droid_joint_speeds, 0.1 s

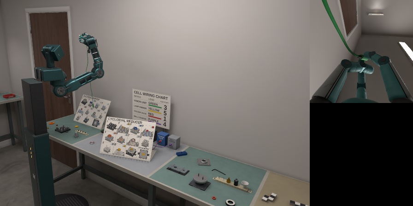R joints 7 103 95 70 -104 -41, 398 204 1742, -7 97 24, -85 -18 49, 16, tips 0 22 125, 14 8 156, -10 6 153. Torso joints 715. Base. Camera -640 -1905 1805, 65 71 -28, 74 -67 3

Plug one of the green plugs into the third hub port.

[0.00, 0.00, 0.00, 0.00, 0.00, 0.00, 0.99, 0.000, 0.000, 0.000, 0.000, 0.000, 0.000, 0.000, 0.000, 0.000, 0.000, 0.000, 0.000, 0.00]
